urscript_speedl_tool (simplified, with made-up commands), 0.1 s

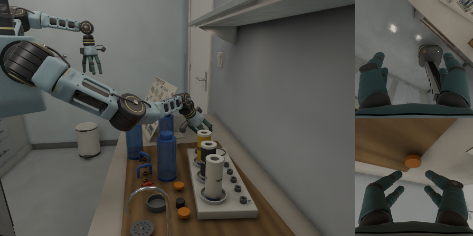R 124 402 1010, 50 77 40, -62 0 78, 44, tips 19 -30 131, 19 30 131, -19 31 131, -19 -29 131. L -468 145 1262, 0 100 0, 67 0 -74, 112, tips 19 66 131, 19 -66 131, -19 -66 131, -19 66 131. Base. Camera 470, 0 32 95, 100 0 0

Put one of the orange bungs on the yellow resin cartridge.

right: speedl(in_tool([0.040, 0.000, 0.050, 0.00, -0.04, 0.00]), a=5)
right: rq_move(154)
right: set_thumb([0.000, 0.000, 0.000])
right: set_index([0.000, 0.000, 0.000])
right: set_middle([0.000, 0.000, 0.000])
right: set_ring([0.000, 0.000, 0.000])
left: speedl(in_tool([0.000, 0.000, 0.000, 0.00, 0.00, 0.00]), a=5)
left: rq_move(0)
left: set_thumb([0.000, 0.000, 0.000])
left: set_index([0.000, 0.000, 0.000])
left: set_middle([0.000, 0.000, 0.000])
left: set_ring([0.000, 0.000, 0.000])
set_base([0.000, 0.000, 0.00])
